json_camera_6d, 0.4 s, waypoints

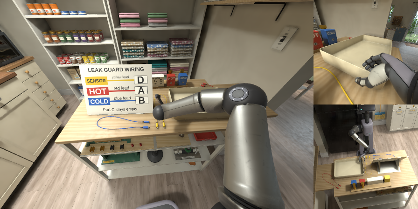R 104 20 656, -3 5 100, 99 -14 4, 35, tips 13 16 104, 18 63 105, 3 63 105, -10 64 102. Base. Head -10 43. Camera 1356, 0 -74 -68
{"arm": {"position": [0.104, 0.020, 0.656], "rotation": [-0.144, -0.989, 0.041, 0.989, -0.142, 0.041], "gripper": 0.035, "thumb": [0.013, 0.016, 0.104], "index": [0.018, 0.063, 0.105], "middle": [0.003, 0.063, 0.105], "ring": [-0.010, 0.064, 0.102]}, "base": [0.000, 0.000, 0.000], "head": [-0.176, 0.742]}

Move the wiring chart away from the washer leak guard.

{"arm": {"position": [0.103, 0.022, 0.662], "rotation": [-0.162, -0.986, 0.041, 0.986, -0.161, 0.043], "gripper": 0.033, "thumb": [0.013, 0.017, 0.104], "index": [0.018, 0.061, 0.105], "middle": [0.003, 0.061, 0.105], "ring": [-0.010, 0.061, 0.102]}, "base": [0.000, 0.000, 0.000], "head": [-0.176, 0.742]}
